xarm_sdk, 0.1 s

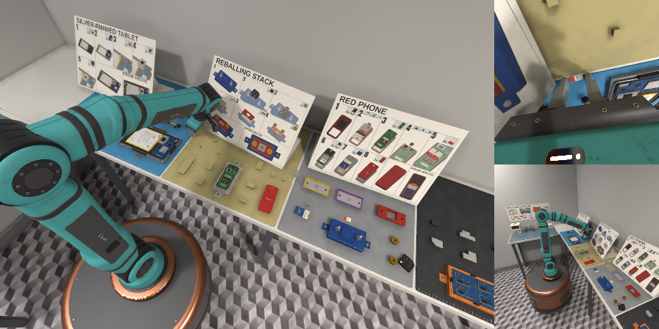R 567 127 13, -8 37 -93, -98 -20 0, 32. Camera 108 -433 780, 49 29 -82, 58 -81 6
arm.set_servo_cartesian([566.6, 127.1, 13.0, -180.0, 22.0, -78.2])
arm.set_gripper_position(244)

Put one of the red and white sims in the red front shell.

arm.set_servo_cartesian([566.4, 126.9, 12.0, -180.0, 22.0, -78.2])
arm.set_gripper_position(167)
